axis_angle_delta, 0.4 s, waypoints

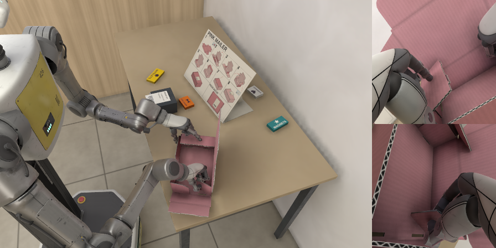R 611 -59 835, 38 -30 -88, 63 78 0, 0, tips 18 42 121, 20 56 122, 7 50 65, -11 47 60. L 566 137 887, 41 -16 -90, -88 18 -44, 71, tips 9 12 132, 16 -103 136, 7 -47 80, -11 -43 72. Base. Camera 519 -635 1884, 3 66 -75, 100 -4 0

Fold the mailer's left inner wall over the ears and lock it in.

right position: 0.1 -0.2 -1.2; rotation: 0.03 0.98 0.19 0.5; thumb: 0.4 2.8 -1.4; index: 0.6 -2.4 -1.9; middle: 0.0 -0.1 0.3; ring: 0.0 0.0 0.0
left position: 1.3 -0.7 -2.0; rotation: 0.43 0.88 -0.22 18.5; gripper: 6.6; thumb: 0.0 -0.3 0.1; index: 0.3 0.3 0.1; middle: 0.0 0.0 0.0; ring: 0.0 0.0 0.0
base: 0.0 0.0 0.0
